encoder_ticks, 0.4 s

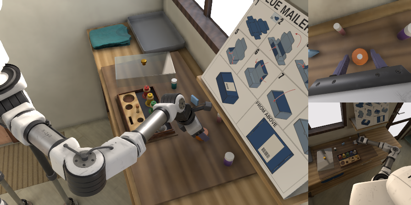R joints 45 93 -100 105 -114 56 50, 842 94 42, 51 18 -84, 32 -95 -1, 64. Torso joints 602. Base. Camera 700 -580 877, -3 70 -71, 100 2 -3
2565,3106,911,3243,748,2687,2621,64,602,0,0,2048

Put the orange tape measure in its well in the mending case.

2565,3109,914,3244,752,2690,2621,43,602,0,0,2048
